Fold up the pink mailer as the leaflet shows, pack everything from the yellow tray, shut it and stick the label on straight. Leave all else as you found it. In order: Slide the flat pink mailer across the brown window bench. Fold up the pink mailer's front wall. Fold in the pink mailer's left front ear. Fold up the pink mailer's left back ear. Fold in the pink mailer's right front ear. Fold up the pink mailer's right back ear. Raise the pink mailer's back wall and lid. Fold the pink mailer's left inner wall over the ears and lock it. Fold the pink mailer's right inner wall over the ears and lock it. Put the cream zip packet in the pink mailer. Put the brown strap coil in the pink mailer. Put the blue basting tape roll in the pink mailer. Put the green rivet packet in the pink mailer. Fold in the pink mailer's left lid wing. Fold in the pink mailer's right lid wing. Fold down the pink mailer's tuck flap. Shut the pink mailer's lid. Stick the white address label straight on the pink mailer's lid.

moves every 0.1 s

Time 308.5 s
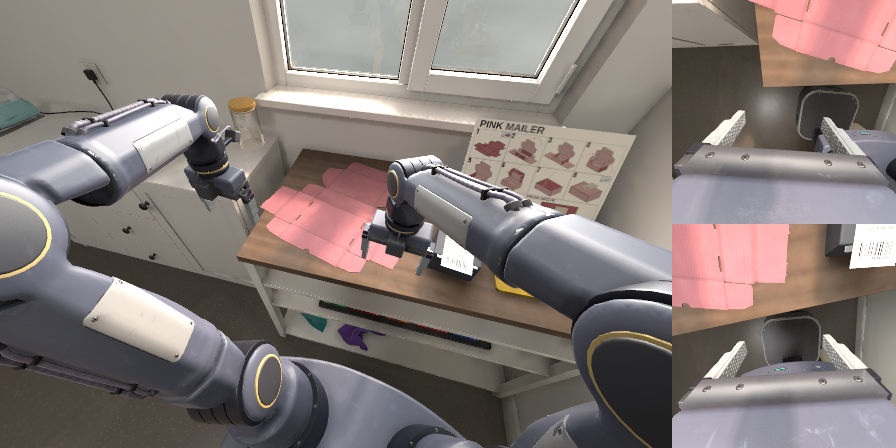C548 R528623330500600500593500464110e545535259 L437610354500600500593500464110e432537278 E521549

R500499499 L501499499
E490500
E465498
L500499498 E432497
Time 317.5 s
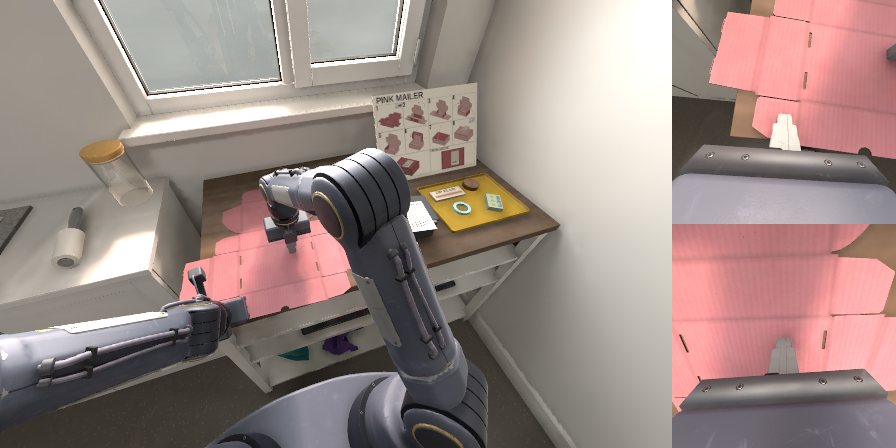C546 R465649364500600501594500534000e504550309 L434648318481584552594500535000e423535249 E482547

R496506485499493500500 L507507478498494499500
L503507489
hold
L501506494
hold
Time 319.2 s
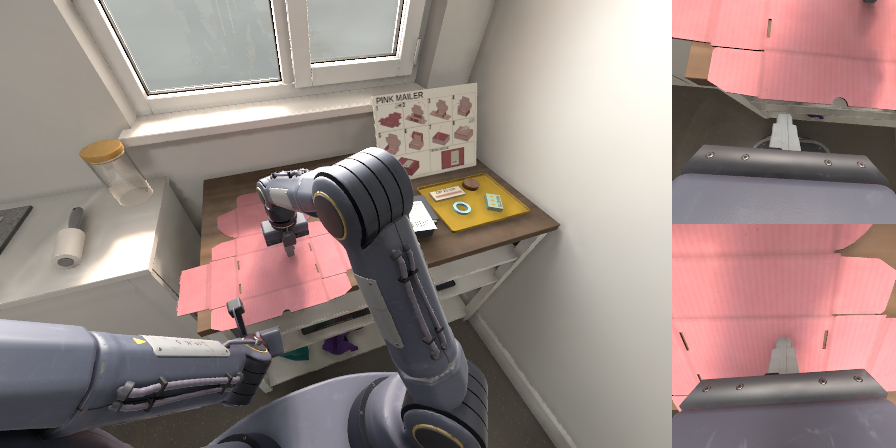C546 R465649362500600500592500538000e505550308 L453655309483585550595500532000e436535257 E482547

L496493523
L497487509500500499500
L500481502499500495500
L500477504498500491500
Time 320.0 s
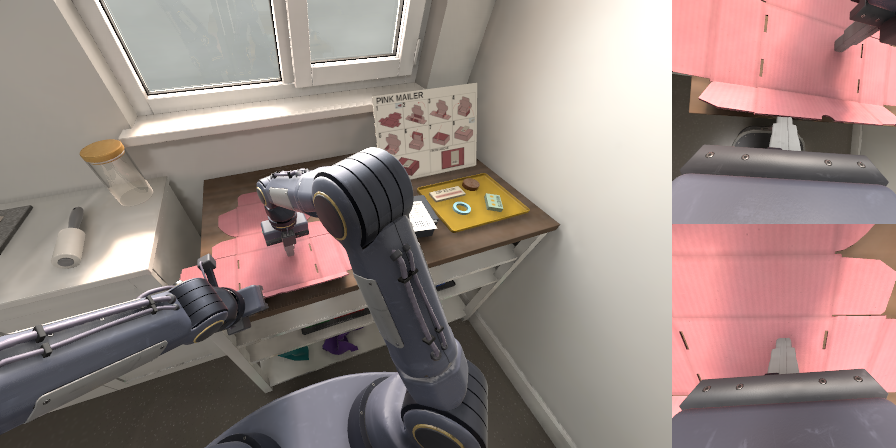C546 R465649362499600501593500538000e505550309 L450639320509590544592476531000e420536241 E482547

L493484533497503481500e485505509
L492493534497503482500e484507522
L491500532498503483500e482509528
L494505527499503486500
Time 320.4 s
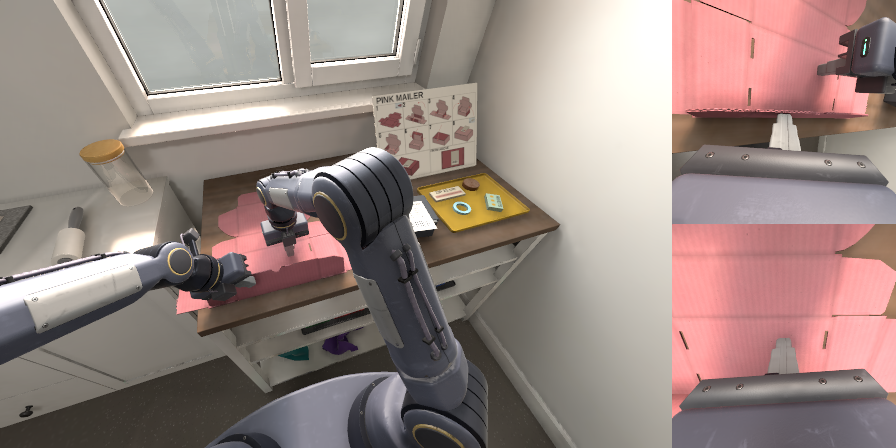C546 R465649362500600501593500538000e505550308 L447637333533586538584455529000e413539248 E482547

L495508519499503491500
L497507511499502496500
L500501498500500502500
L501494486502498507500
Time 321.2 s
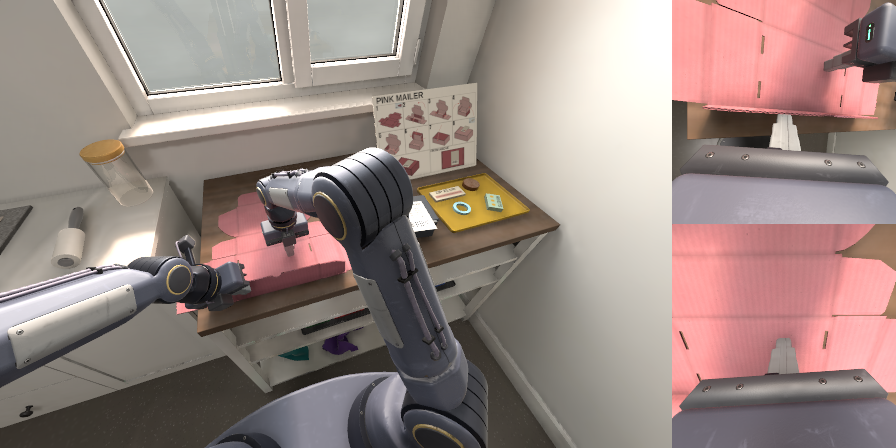C546 R465649362500600500593500538000e505550308 L445636325521588542589464529000e415537242 E482547

L493505470502498512500
L491505473502498511500
L484506482502499505500
L476508492501500499500
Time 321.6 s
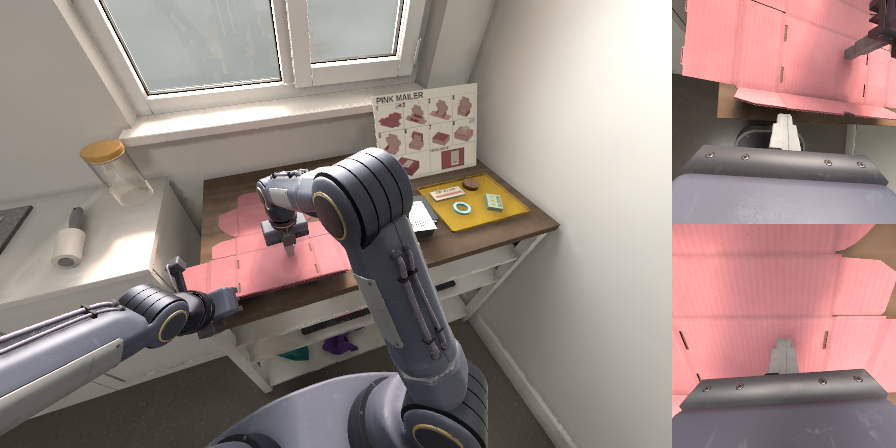C546 R465649362500600501593500538000e505550308 L439639316511589545591473530000e416537232 E482547

L473510497500500496500
L474509500499500495500
L477503512497501495500
L483496525496502496500
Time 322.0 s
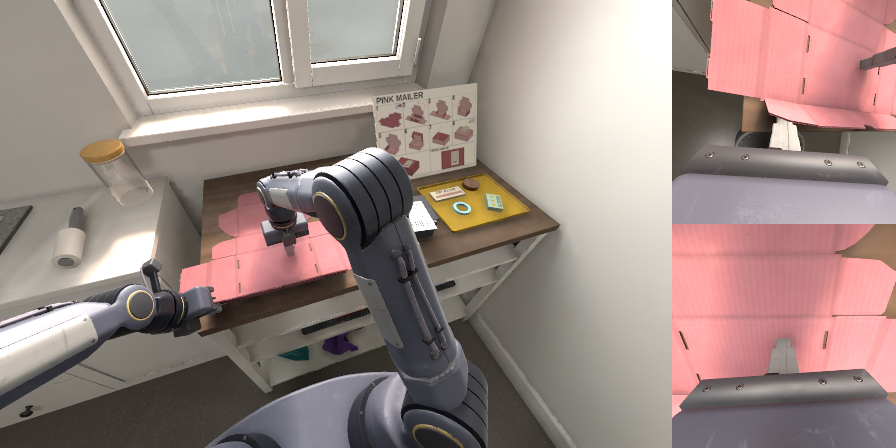C546 R465649362500600501593500538000e505550308 L429641319518589542589467530000e415537234 E482547

L493495532495503496500
L503497534494503495500
L514499532493503494500
L523500525495503494500
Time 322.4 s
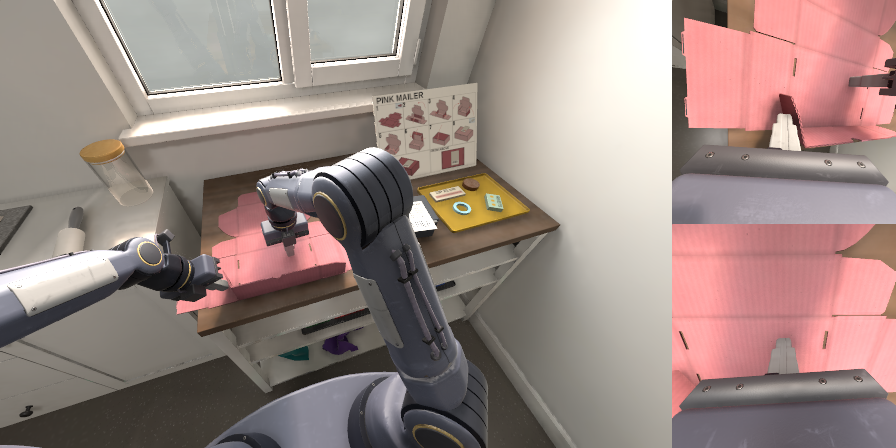C546 R465649362500600500593500538000e505550308 L431641332527590533588463529000e413539250 E482547

L529501515497502495500
L531501505499501496500
L530504496500501496500
L526506491500500496500
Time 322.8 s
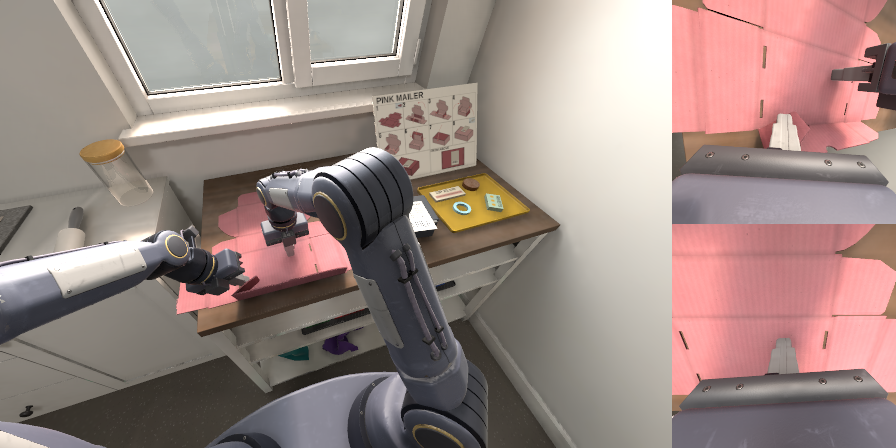C546 R465649362500600501593500538000e505550308 L443642334534589530586458529000e414540256 E482547

L519507489500500497500
L510506492
L488499505500500502500
L467492518500500504500
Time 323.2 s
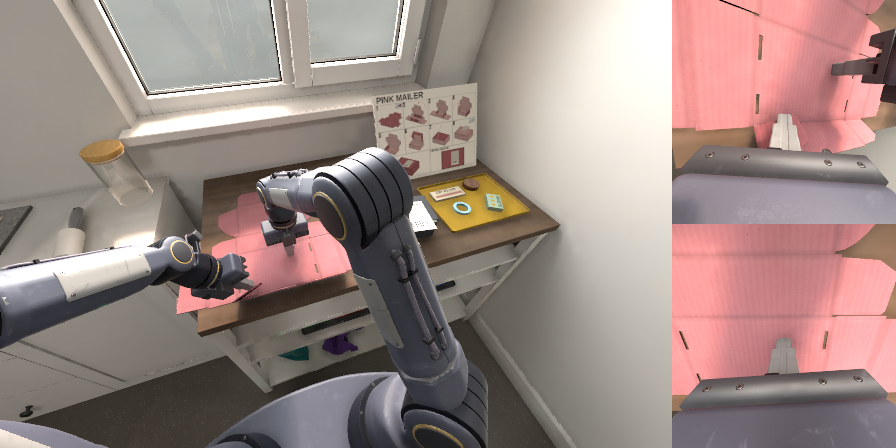C546 R465649362500600501593500538000e505550308 L443643334533589530586458529000e414540257 E482547

L458493525497500507500
L457498527494500509500
L458502528491501512500
L459505527489501513500
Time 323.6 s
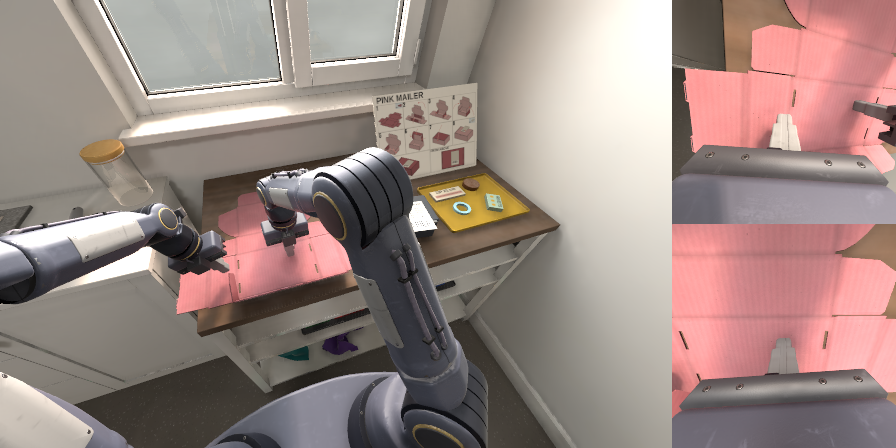C546 R465649362500600500593500538000e505550308 L424642346521596520591474531000e414543266 E482547

L461505527488501513500
L461506527488502513500
L465512524490502512500
L472517520492501510500
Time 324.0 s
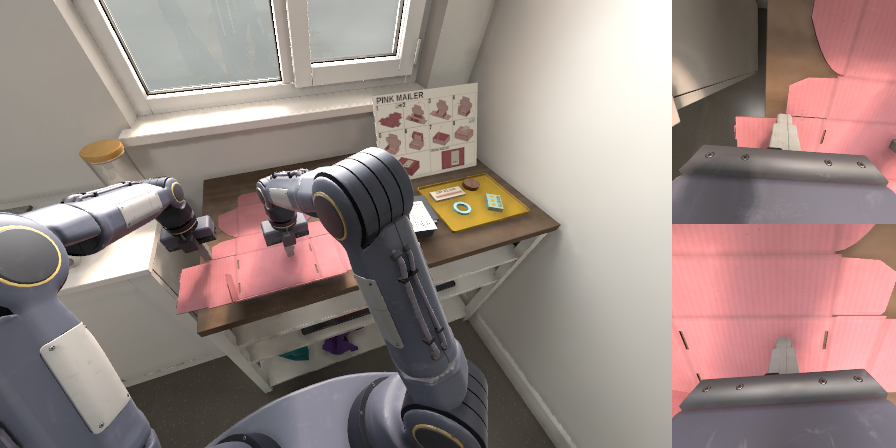C546 R465649362500600500593500538000e505550308 L408647356503600503595496532000e416551284 E482547

L483515512495500506500
L495510504
L500504500
hold
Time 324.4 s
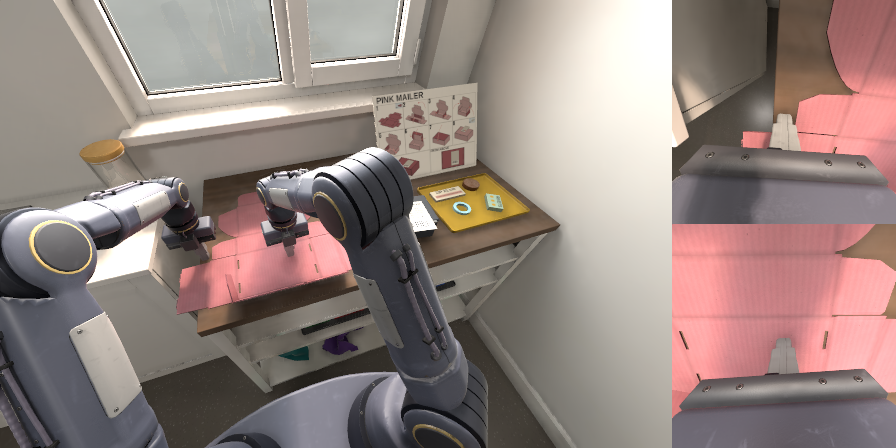C546 R465650362500600501593500538000e505550308 L405650359500600500595500532000e416556290 E482547

hold
R501508498 L507502504500501500500
L512502507
R501508499 L512502507
L507501503501501499500
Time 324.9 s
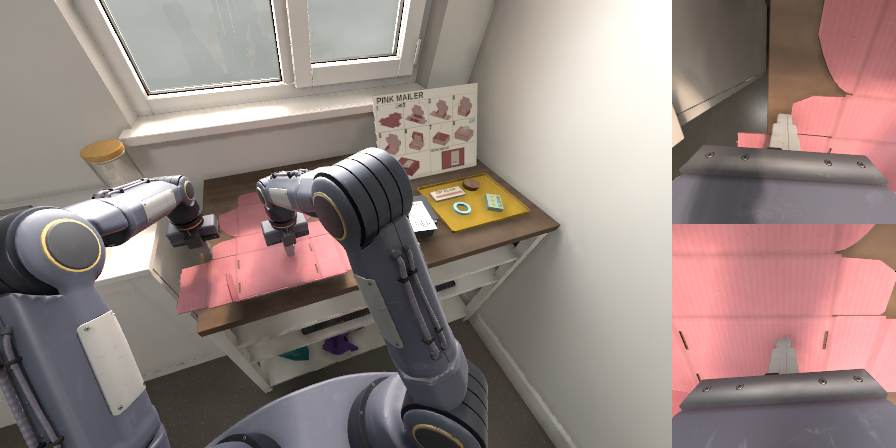C546 R465650362500600500593500538000e505550309 L407650360499600499595501531000e418556292 E482547

L506499502
L506497502
L506492502
L507488502
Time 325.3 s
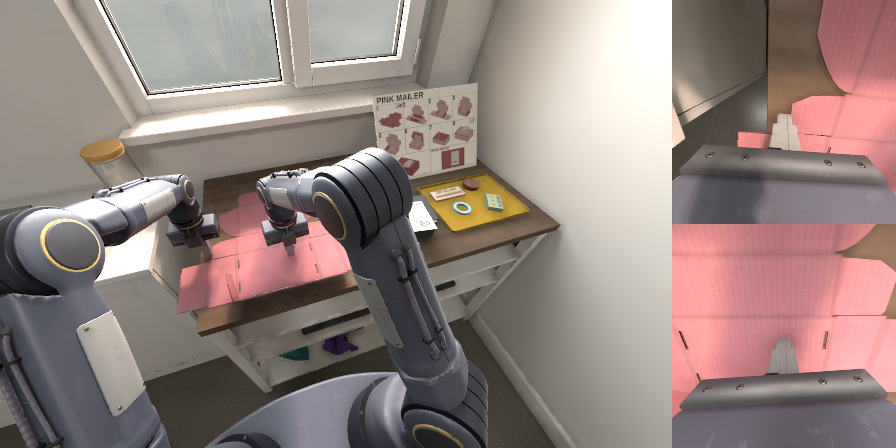C546 R465649362500600500593500538000e505550308 L407649360499600500595501530000e418556291 E482547

L509484502
L511483503
L516482504
L521483506501500497500
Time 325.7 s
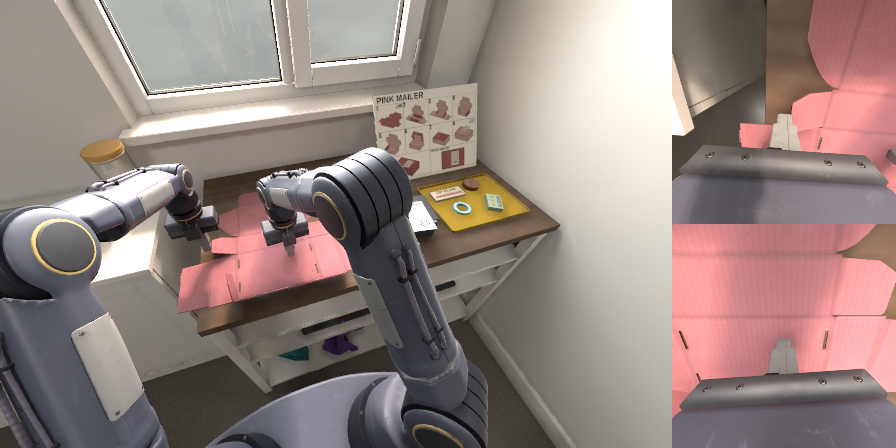C546 R465649362500600500593500538000e505550308 L409642361499600500595501531000e420554289 E482547

L527488507503500491500
L532494509505501484500
L536500509505501481500
R501499501500500500510 L485498496499499507500
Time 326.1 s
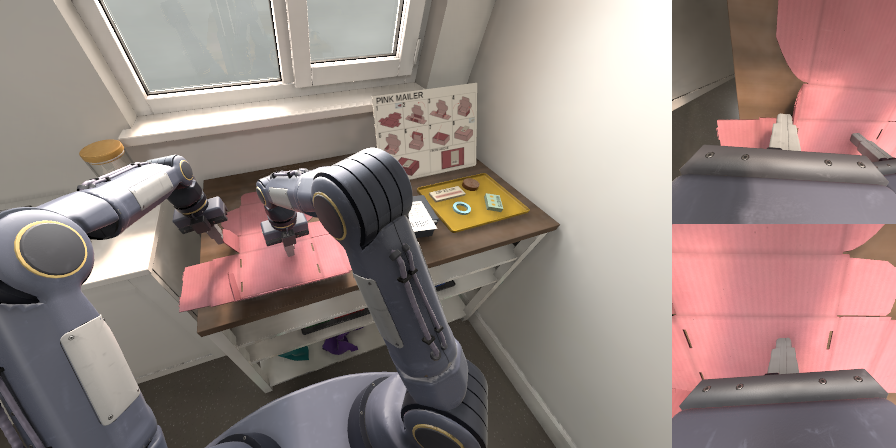C546 R465649362500600500593500538000e505550308 L420639365516599505594483530000e417554289 E482547

R502499501500500500505
hold
hold
hold
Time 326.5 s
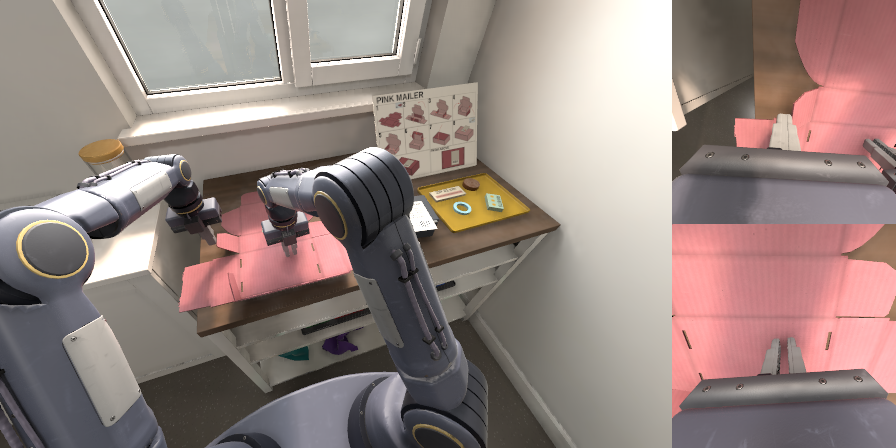C546 R465649362500600500593500538010e505550308 L413638362504600502595495531000e419553287 E482547

hold
hold
R500503500 L488500496501501493500
R500506500 L478504494503502486500
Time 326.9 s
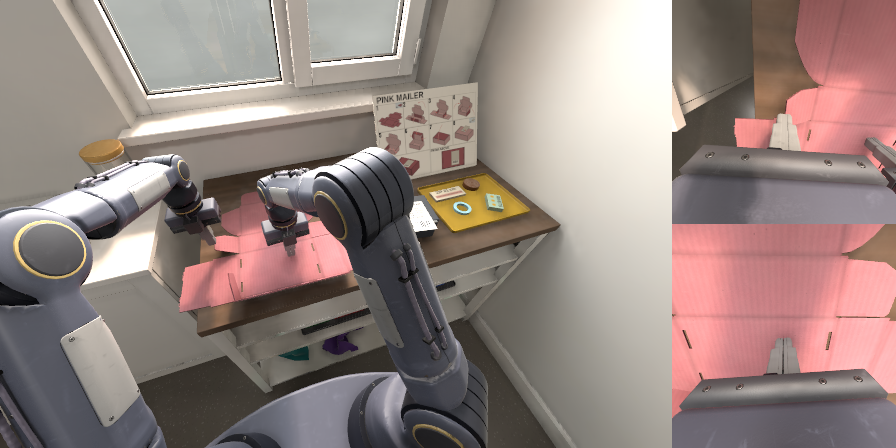C546 R465649362500600500593500538000e505550308 L411638362508600503595492530000e417553287 E482547

R500506499 L482516495505502483500
L497526499505501483500
L509519502505500485500
L516506504504500487500
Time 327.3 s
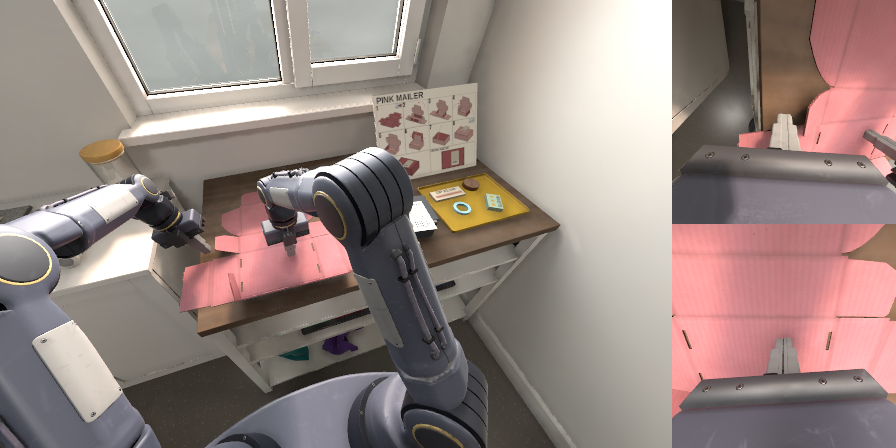C546 R465650362500600500593500538000e505550308 L408646361532594509590467527000e405559286 E482547

L516493504503500491500
L514487504502500495500
L513484503501500497500
L515485504
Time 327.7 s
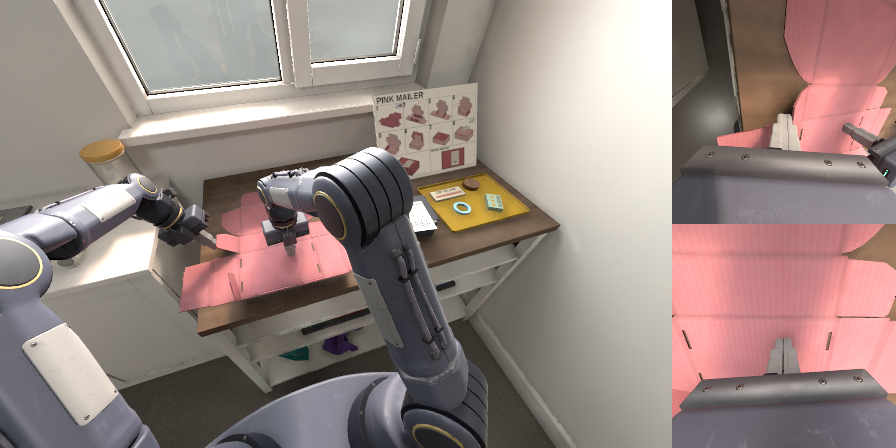C546 R465649362500600500593500538000e505550308 L414642363541590512587457526000e404559285 E482547

L515488504500500499500
L516491504
L522494506500500499500
L529497508501500498500
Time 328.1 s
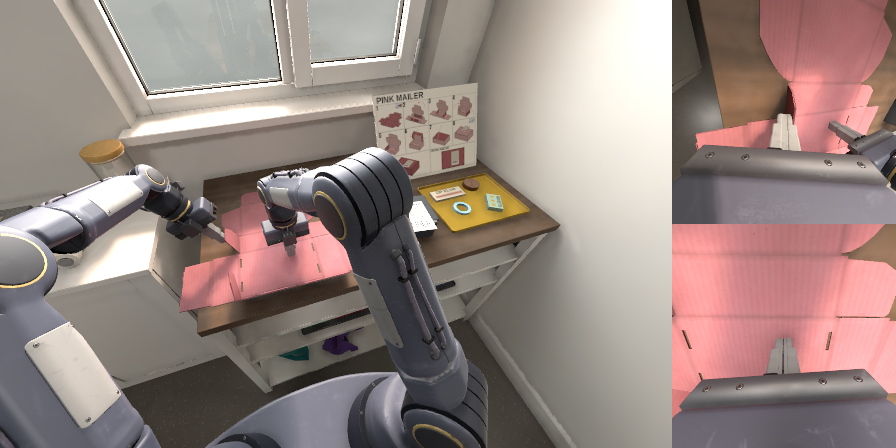C546 R465649362500600500593500538000e505550308 L422638366542590512586456526000e407557286 E482547

L531504508
L529510508501500498500
L525515507
L519517505
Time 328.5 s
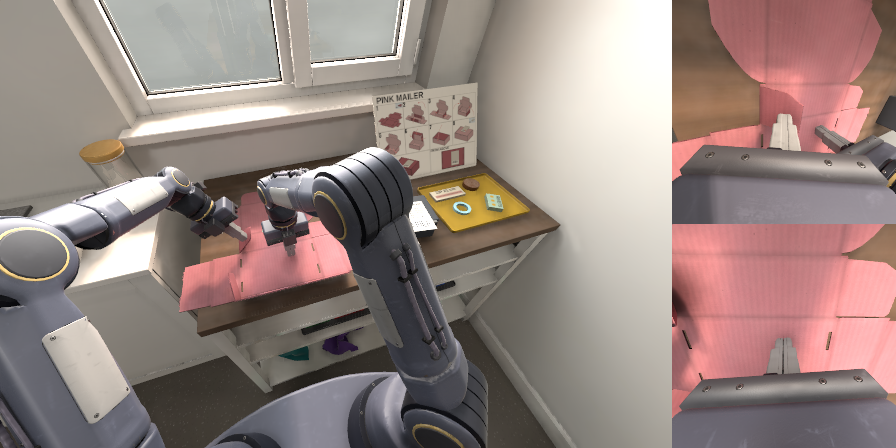C546 R465649362500600500593500538000e505550308 L433642369545589513585453525000e410559289 E482547

L513516503
L507512501
L503507500
hold
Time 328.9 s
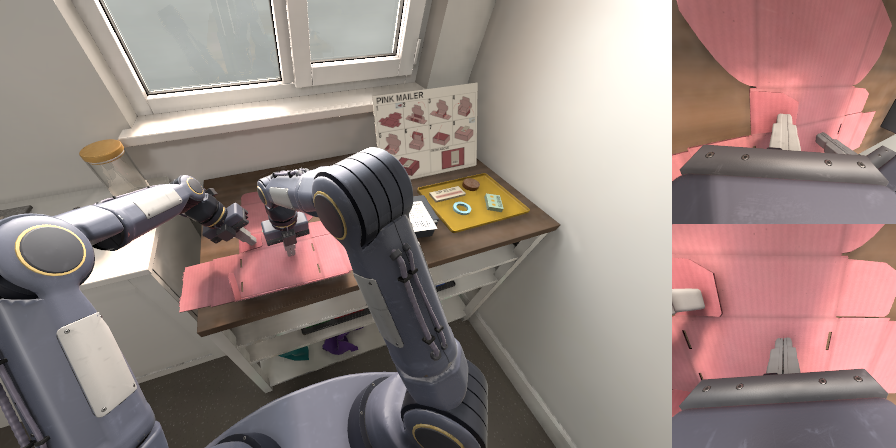C546 R465649362500600500593500538000e505550308 L437647370545588513585453525000e411560292 E482547

hold
R500496499 L496482490498500506540
R503486498501500500500 L493467479496500512540
R516475495503496503500 L503474472496500516540
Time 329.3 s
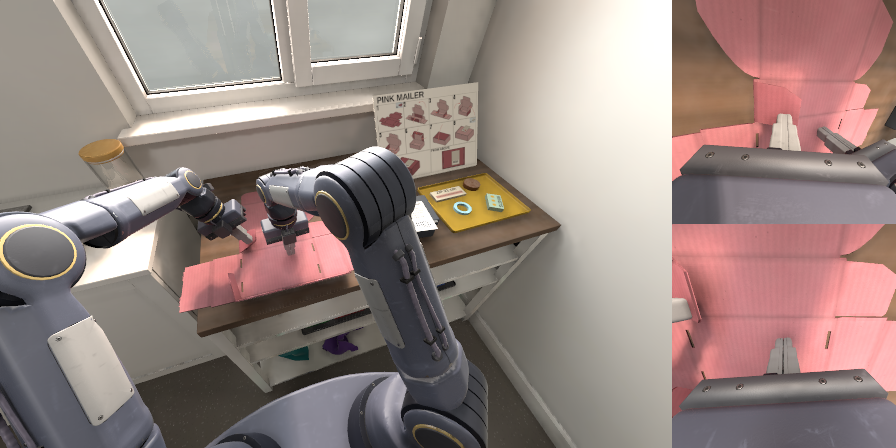C546 R466647361500600500593500538000e506549307 L436640366537592511588461526000e415555287 E482547

R531470492504492505500 L514492469495500518540
R538469490505490505500 L522504468494500518540
R538470490506489505500 L523509469495500518540
R537471489506489505500 L519518473496500516540
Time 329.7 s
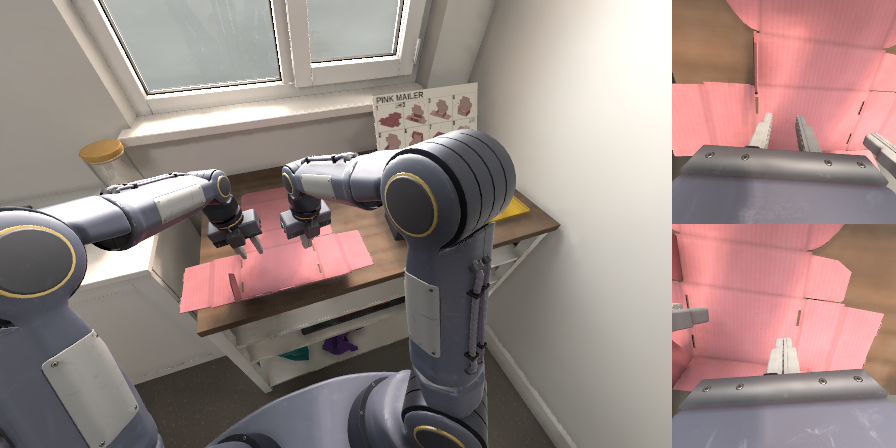C546 R480634358492599507586503551000e526538298 L443640353512599503595488529041e427546281 E482547

R538473486506489505500 L515525478496500512529
R533482477506488504500 L508522487497500507500
R529491468508486504500 L503515495
R525497462509485503500 L500509499
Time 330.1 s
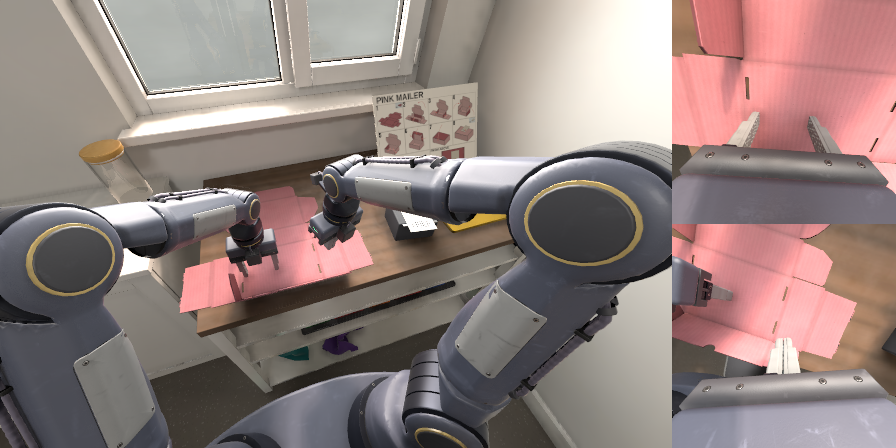C546 R494626349482597515575503566000e550535286 L447649347499600499596501529070e433546284 E482547

R523500461509486503500 L500506499
R521502462508486503500 L500506499
R520505466508486502500
R513513478509486502500
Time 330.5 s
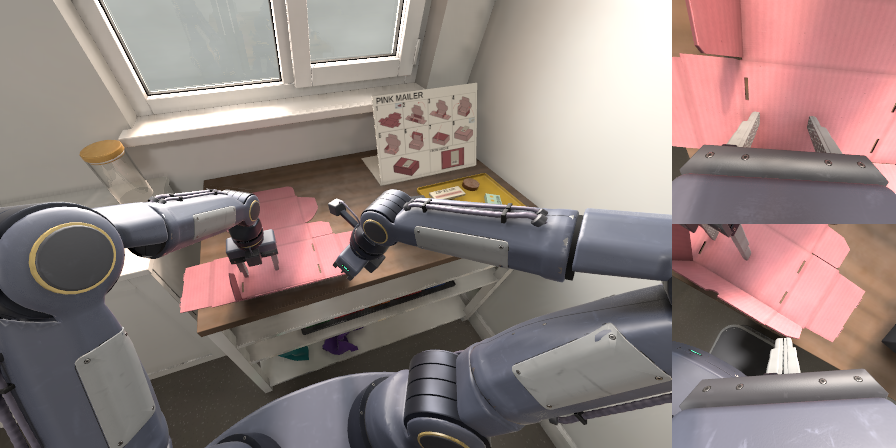C546 R504627333474594523559496581000e575541275 L447649347500600500596500529069e433547284 E482547

R506522490509486502500
R501529499508485501500
R498532505508485501500
R490523513506486501500
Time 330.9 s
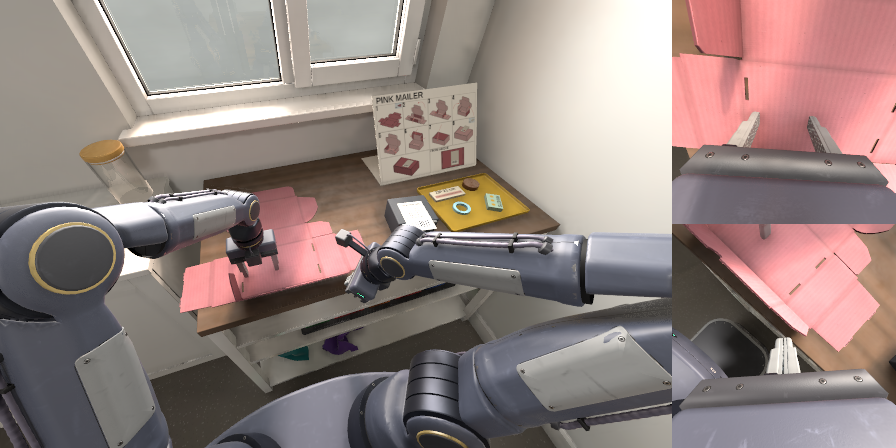C546 R505639332465589528539486591000e574540275 L447649347500600500596500529069e433547284 E482547

R485511521504487500500 L500506499
R488501529503487499500
R492495532501485498500
R486494531499483498500
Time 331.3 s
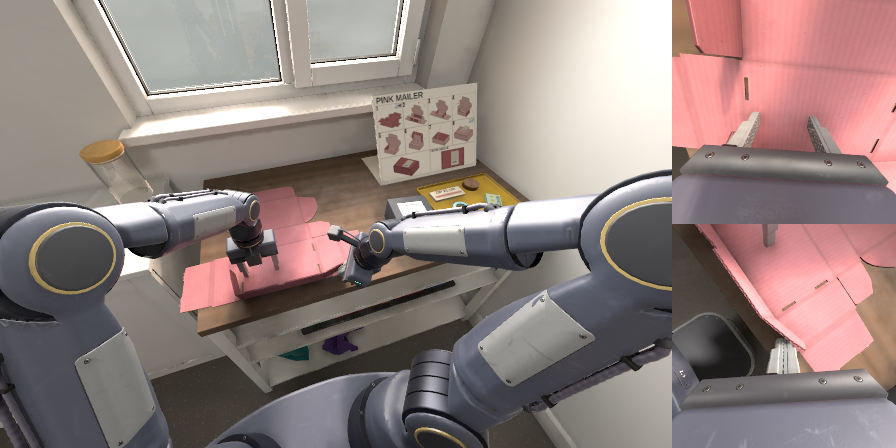C546 R500641343461589524520483596000e558536284 L447649347500600500596500529069e433547284 E482547

R477496527498482498500
R469499519498481499500
R467500508499482500500
R468501495501483501500
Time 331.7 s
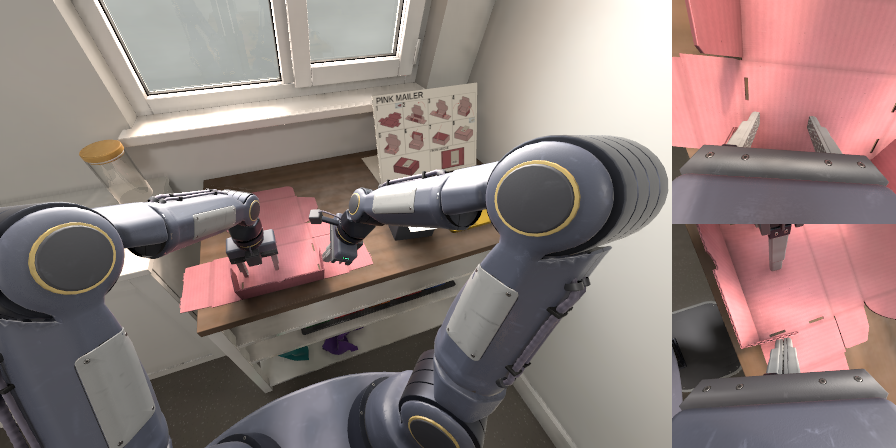C546 R488641352459590510493486599000e545537296 L447649347500600500596500529069e433547284 E482547

R472502486503486502500
R479504480502491502500
R485506478500497502500
R491507481499499502500
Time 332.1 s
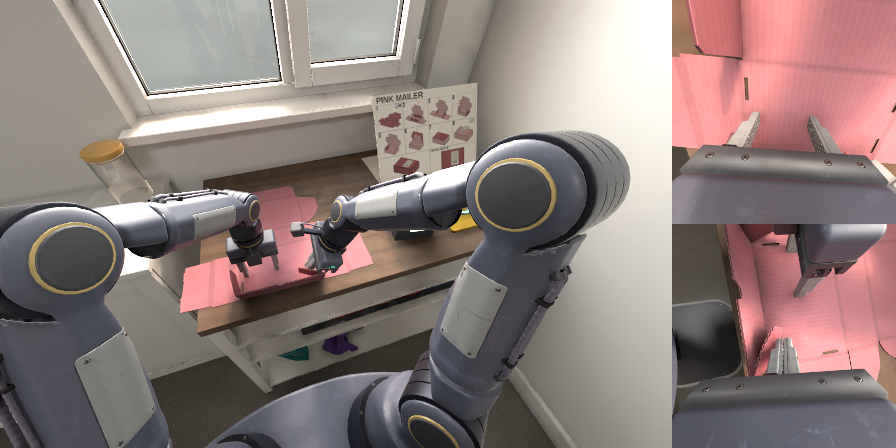C546 R479642344455589506479483596000e542537297 L447649347500600500596500529069e433547284 E482547

R497505489
R508498511501501499500
R517492533502501497500
R521492545501500493500
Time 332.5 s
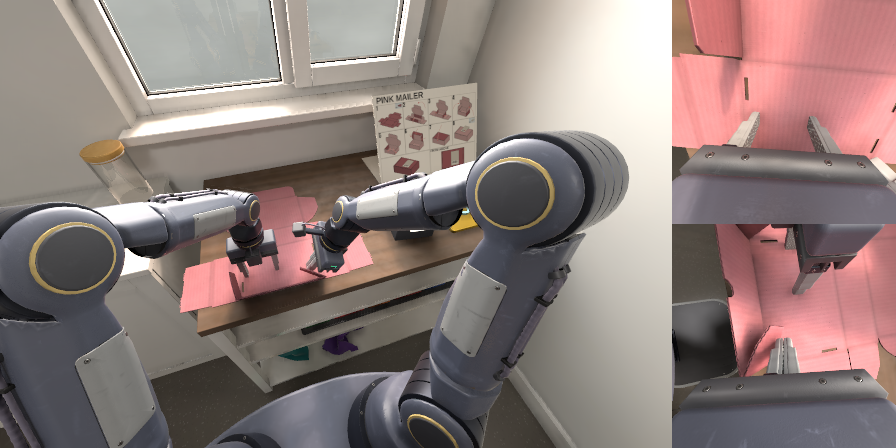C546 R481642349456590507479483596000e543537298 L447649347500600500596500529069e433547284 E482547

R520497547500500489500
R519502547499499485500
R519505546498499483500
R518505545498499483500
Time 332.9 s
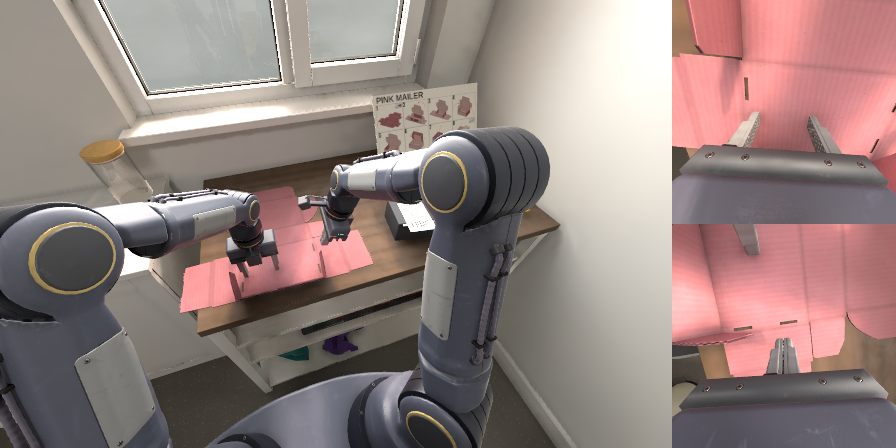C546 R490643369475597504475489596000e532542308 L447649347500600500596500529069e433547284 E482547

R517506543498499484500
R516512540498499485500e467525529
R512517533498499487500
R507515520499499492500
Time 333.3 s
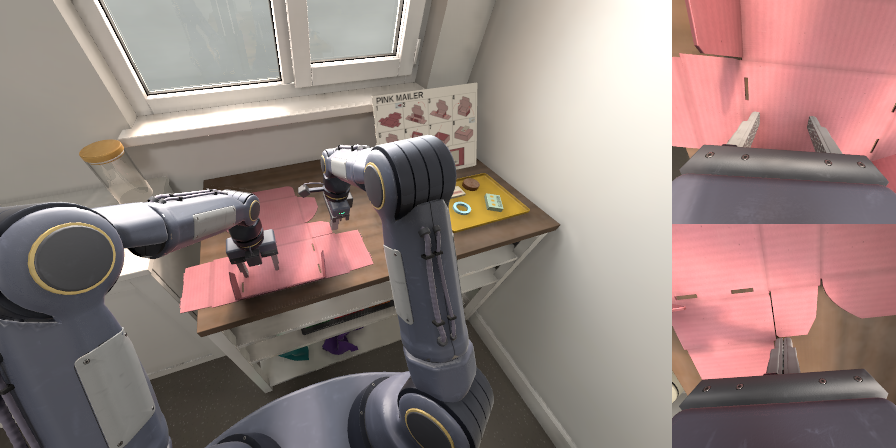C546 R496648386497600500472499596000e519552320 L447649347500600500596500529069e433547284 E482547

R503509507
R500503500
R500501499
hold
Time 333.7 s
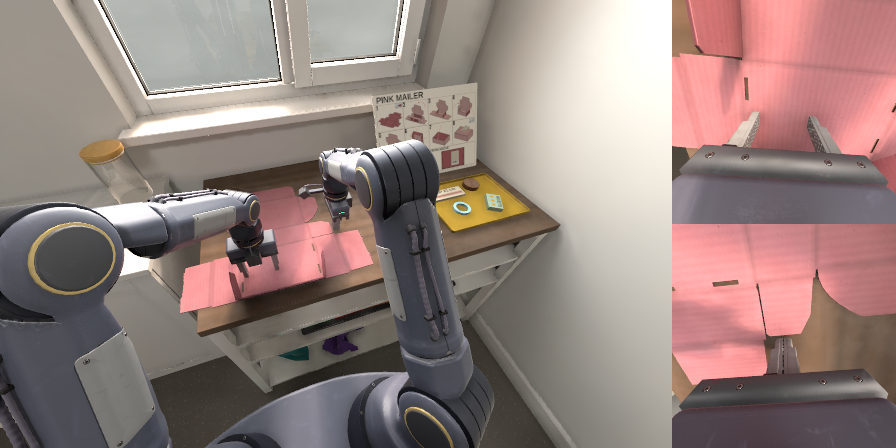C546 R497650388500600500471500596000e517554322 L447649347500600500596500529069e433547284 E482547

hold
R494500498 L500507499
R490500496
R492500497500499500500
hold
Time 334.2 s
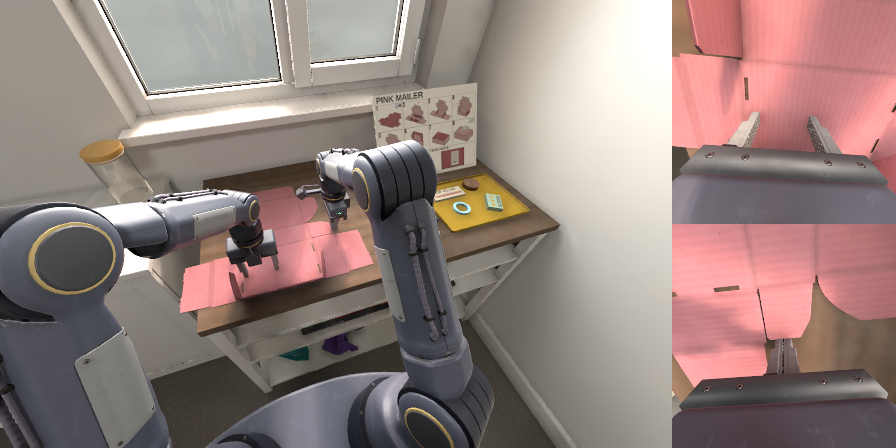C546 R495650388501600501471499596000e516554322 L447649347500600500596500529069e433547284 E482547

R495498497
R495496497
R494492497499500505500
R494489497497500509500
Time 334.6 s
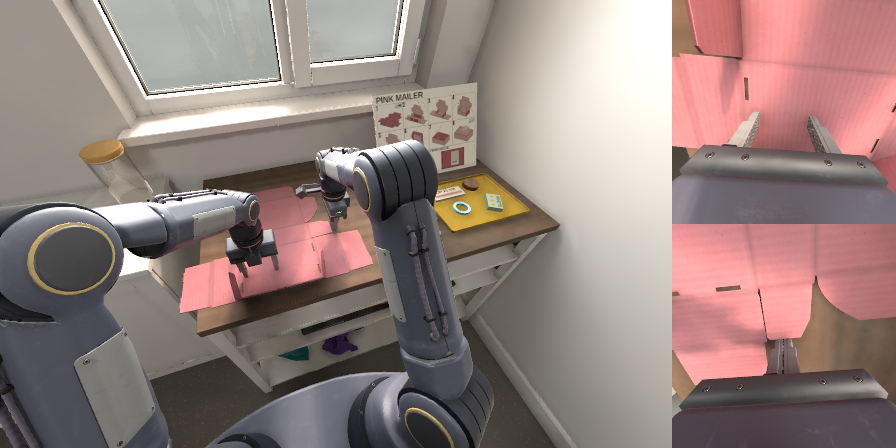C546 R495649388499600501471499596000e517554321 L447649347500600500596500529069e433547284 E482547

R493487497496500514500
R491485496495499518500
R488483495494499520500
R484483494494499520500
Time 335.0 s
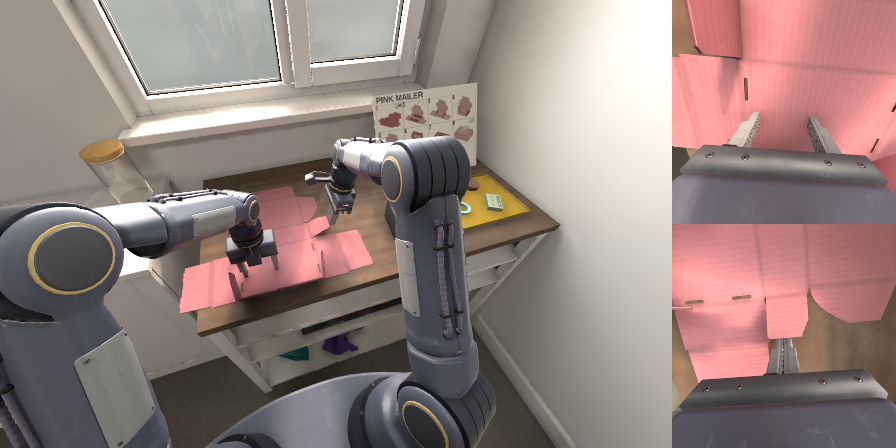C546 R493643387476597494471499596000e527552323 L447649347500600500596500529069e433547284 E482547

R477485492495500517500
R472488491496500513500
R469492490497500508500
R468497490499500505500e489500499
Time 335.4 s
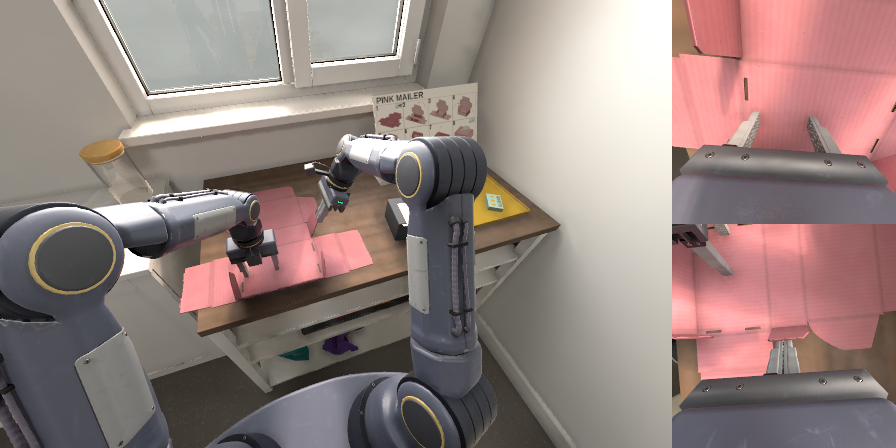C546 R482638384458590487471500596000e531553324 L447649347500600500596500529069e433547284 E482547

R468503490500500503500
R472509491500500502500
R477515492
R481518494
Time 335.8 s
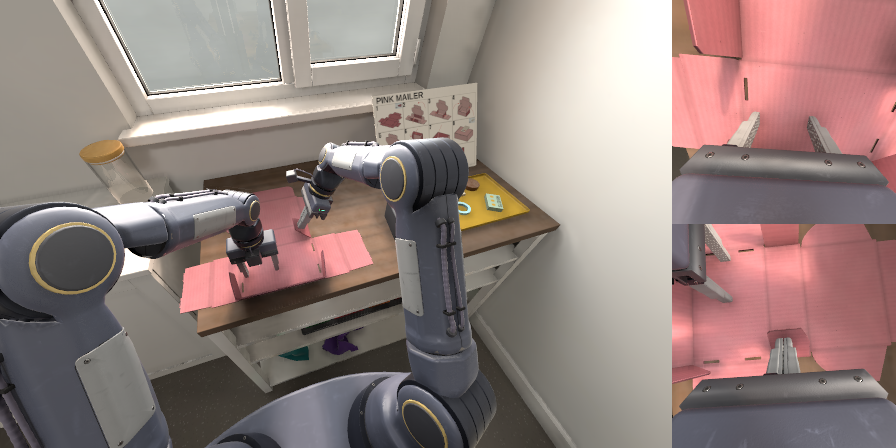C546 R470642380455589487471499596000e526554324 L447649347500600500596500529069e433547284 E482547

R488516496
R494512498
R497506499
hold
